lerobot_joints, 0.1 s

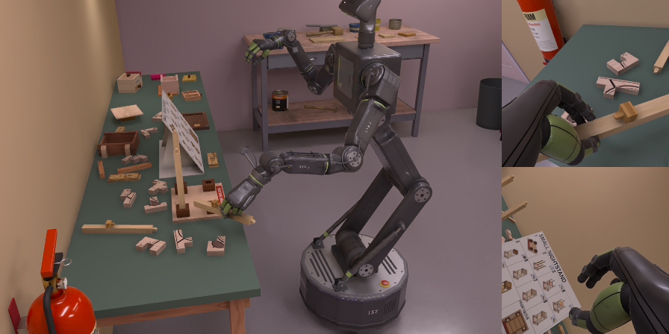R joints 1 48 47 129 81 -73 -29, 410 -390 391, 68 0 -73, 61 54 57, 35, tips 15 22 124, 24 72 125, 7 72 125, -10 40 66, -21 39 60. L joints 36 29 0 66 25 -59 38, 648 430 106, 30 -34 -89, -76 -65 0, 17, tips 16 -28 124, 23 -60 125, 6 -61 124, -10 -43 56, -22 -42 50. Torso joints 458. Base. Camera 804 1801 952, -15 -88 -44, -98 18 -3
{"right_j1.pos": 0.9, "right_j2.pos": 47.6, "right_j3.pos": 47.4, "right_j4.pos": 128.7, "right_j5.pos": 81.4, "right_j6.pos": -72.9, "right_j7.pos": -28.9, "right_grip.pos": 37, "right_thumb_x.pos": 15.1, "right_thumb_y.pos": 21.6, "right_thumb_z.pos": 124.4, "right_index_x.pos": 23.7, "right_index_y.pos": 72.0, "right_index_z.pos": 125.3, "right_middle_x.pos": 6.5, "right_middle_y.pos": 72.1, "right_middle_z.pos": 125.1, "right_ring_x.pos": -9.7, "right_ring_y.pos": 40.0, "right_ring_z.pos": 65.8, "right_little_x.pos": -21.4, "right_little_y.pos": 38.7, "right_little_z.pos": 59.9, "left_j1.pos": 35.8, "left_j2.pos": 28.6, "left_j3.pos": 0.2, "left_j4.pos": 65.6, "left_j5.pos": 25.2, "left_j6.pos": -58.9, "left_j7.pos": 37.6, "left_grip.pos": 18, "left_thumb_x.pos": 15.9, "left_thumb_y.pos": -28.0, "left_thumb_z.pos": 124.2, "left_index_x.pos": 23.2, "left_index_y.pos": -60.0, "left_index_z.pos": 125.1, "left_middle_x.pos": 5.7, "left_middle_y.pos": -60.6, "left_middle_z.pos": 124.5, "left_ring_x.pos": -9.8, "left_ring_y.pos": -42.6, "left_ring_z.pos": 55.5, "left_little_x.pos": -22.0, "left_little_y.pos": -41.7, "left_little_z.pos": 50.4, "t1.pos": 457.8, "forward.pos": 0.0, "left.pos": 0.0, "turn_left.pos": 0.0}

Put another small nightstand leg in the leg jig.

{"right_j1.pos": 0.8, "right_j2.pos": 47.6, "right_j3.pos": 47.5, "right_j4.pos": 128.7, "right_j5.pos": 81.5, "right_j6.pos": -72.9, "right_j7.pos": -28.9, "right_grip.pos": 37, "right_thumb_x.pos": 15.2, "right_thumb_y.pos": 21.7, "right_thumb_z.pos": 124.4, "right_index_x.pos": 23.7, "right_index_y.pos": 72.1, "right_index_z.pos": 125.3, "right_middle_x.pos": 6.5, "right_middle_y.pos": 72.2, "right_middle_z.pos": 125.0, "right_ring_x.pos": -9.7, "right_ring_y.pos": 40.1, "right_ring_z.pos": 65.8, "right_little_x.pos": -21.2, "right_little_y.pos": 38.6, "right_little_z.pos": 59.9, "left_j1.pos": 36.8, "left_j2.pos": 28.7, "left_j3.pos": -1.6, "left_j4.pos": 67.4, "left_j5.pos": 23.0, "left_j6.pos": -61.1, "left_j7.pos": 37.6, "left_grip.pos": 3, "left_thumb_x.pos": 18.4, "left_thumb_y.pos": -42.2, "left_thumb_z.pos": 120.1, "left_index_x.pos": 21.7, "left_index_y.pos": -50.1, "left_index_z.pos": 121.4, "left_middle_x.pos": 5.5, "left_middle_y.pos": -56.9, "left_middle_z.pos": 122.9, "left_ring_x.pos": -9.9, "left_ring_y.pos": -42.4, "left_ring_z.pos": 55.8, "left_little_x.pos": -21.7, "left_little_y.pos": -41.8, "left_little_z.pos": 50.3, "t1.pos": 457.8, "forward.pos": 0.0, "left.pos": 0.0, "turn_left.pos": 0.0}
